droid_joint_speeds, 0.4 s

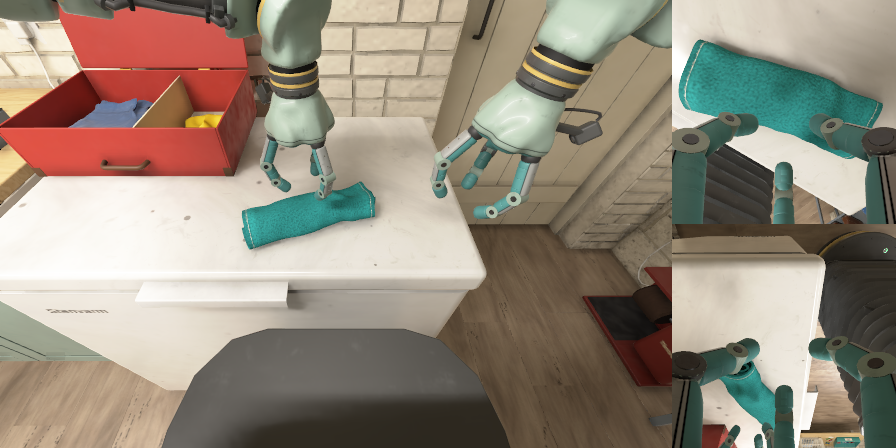R joints 125 48 -104 115 -89 97 65, 410 -185 125, 0 21 -98, -86 49 11, 50, tips 0 -33 147, 29 17 147, -29 17 147. L joints 124 17 -114 96 -84 90 22, 472 47 95, 0 -2 -100, 94 -35 1, 52, tips 0 34 147, 29 -17 147, -30 -17 147. Torso joints 217. Base. Head 0 48. Camera 104 -1 401, 67 0 -75, 0 -100 0

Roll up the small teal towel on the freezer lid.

[-0.07, -0.23, 0.01, -0.15, -0.03, -0.04, 0.14, 0.66, 0.000, 0.000, 0.000, -0.001, -0.002, 0.000, 0.000, 0.000, 0.000, 0.04, 0.09, -0.03, 0.10, 0.00, 0.00, 0.63, 0.66, 0.000, -0.005, -0.003, -0.006, 0.002, -0.004, 0.005, 0.002, -0.003, 0.000, 0.000, 0.000, 0.000, 0.00, 0.00]
